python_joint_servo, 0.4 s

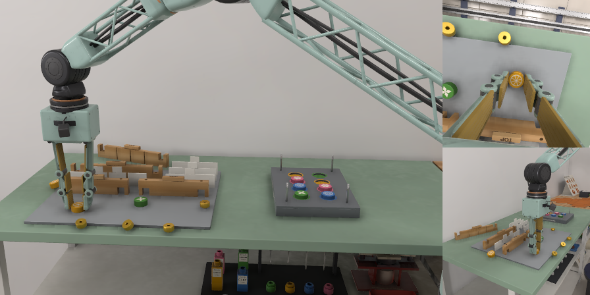R joints -19 53 68 0 59 72, 955 309 40, 1 0 -100, 80 60 0, 35. Torso joints 22. Base. Camera -81 958 530, 62 -73 -29, -76 -65 0
arm.servo_j([-0.324, 0.930, 1.182, -0.004, 1.024, 1.259])
arm.gripper.move(0.035)
torso.move(0.022)
base.move(0.000, 0.000, 0.000)

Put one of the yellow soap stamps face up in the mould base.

arm.servo_j([-0.322, 0.895, 1.170, -0.004, 1.072, 1.257])
arm.gripper.move(0.023)
